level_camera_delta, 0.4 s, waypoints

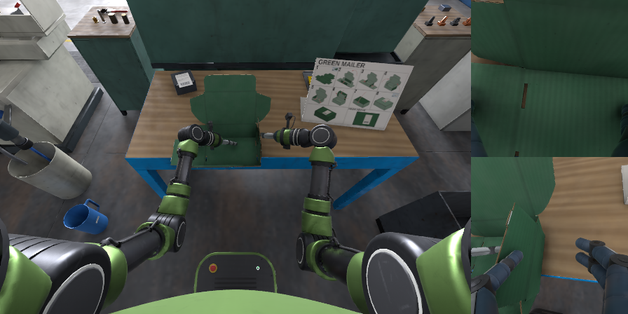R 160 644 516, -23 72 66, 97 16 17, 76, tips 0 -48 145, 12 45 146, -12 46 147. L -106 777 560, -4 89 45, 100 3 3, 126, tips 0 103 127, 12 -103 129, -12 -103 128. Base. Head 0 58. Camera 1598, 0 85 53, 100 0 0

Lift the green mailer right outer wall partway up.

R575500484507505499511t500493500i500502500m500502500 L499516499499500500500t500501499i500501500m500504502 B500500500 E500500
